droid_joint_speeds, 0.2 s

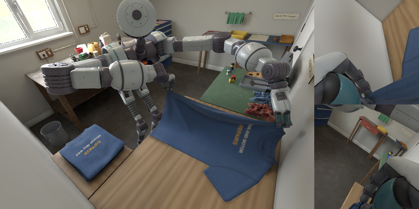R joints -35 132 67 133 131 -40 -46, 436 2 226, -4 13 -99, -32 94 13, 0, tips 22 51 151, 31 71 154, 6 70 153. L joints 128 33 -101 63 101 -41 -33, 1028 193 230, 34 15 -93, -58 81 -8, 0, tips 23 -52 151, 30 -72 154, 6 -68 152. Torso joints 396. Base. Camera 1077 -549 797, -64 44 -63, 61 78 -8

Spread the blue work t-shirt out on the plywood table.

[0.07, 0.03, 0.19, -0.02, 0.22, -0.06, 0.02, 1.00, 0.000, 0.000, 0.000, 0.000, 0.000, 0.000, 0.000, 0.000, 0.000, 0.17, 0.13, -0.06, 0.13, -0.01, -0.01, 0.05, 1.00, 0.000, 0.000, 0.000, 0.000, 0.000, 0.000, 0.000, 0.000, 0.000, -0.005, 0.000, 0.000, 0.00]
